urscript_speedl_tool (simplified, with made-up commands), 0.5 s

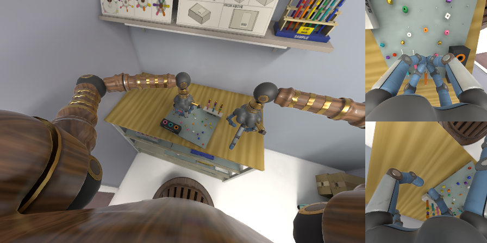R 326 628 357, 0 100 0, -87 0 49, 24, tips 0 -21 163, 146 0 157, 0 22 163, -146 0 157. L 12 693 505, 4 100 -2, 22 -3 -98, 6, tips 0 13 177, 12 0 178, 0 -12 178, -12 0 177. Base. Camera 1618, 0 84 54, 100 0 0

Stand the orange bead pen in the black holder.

right: speedl(in_tool([0.000, 0.000, 0.000, 0.00, 0.00, 0.00]), a=5)
right: rq_move(223)
right: set_thumb([0.000, 0.000, 0.000])
right: set_index([0.000, 0.000, 0.000])
right: set_middle([0.000, 0.000, 0.000])
right: set_ring([0.000, 0.000, 0.000])
left: speedl(in_tool([-0.036, 0.047, -0.160, -0.53, 0.59, -0.04]), a=5)
left: rq_move(255)
left: set_thumb([0.000, 0.000, 0.000])
left: set_index([0.000, 0.000, 0.000])
left: set_middle([0.000, 0.000, 0.000])
left: set_ring([0.000, 0.000, 0.000])
set_base([0.000, 0.000, 0.000])
